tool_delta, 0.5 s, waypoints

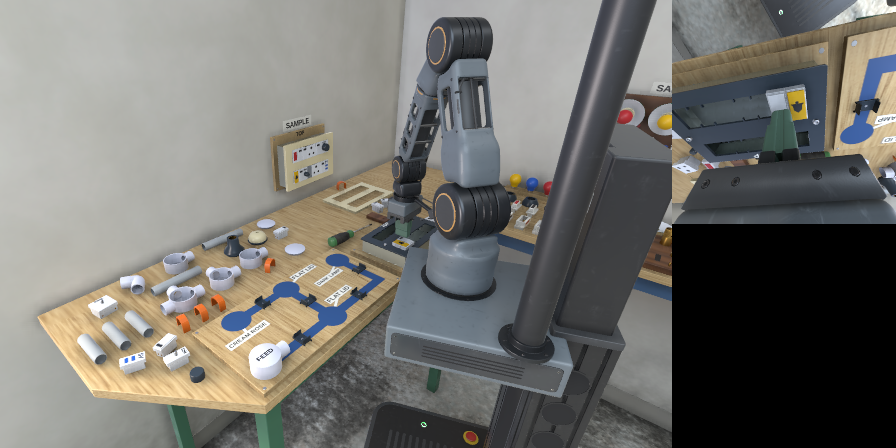R 190 532 974, 0 100 0, -65 0 -76, 0. Base. Camera 626, 0 46 89, 100 0 0

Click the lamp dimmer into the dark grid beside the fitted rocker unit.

R425583496500500502547 B500500500
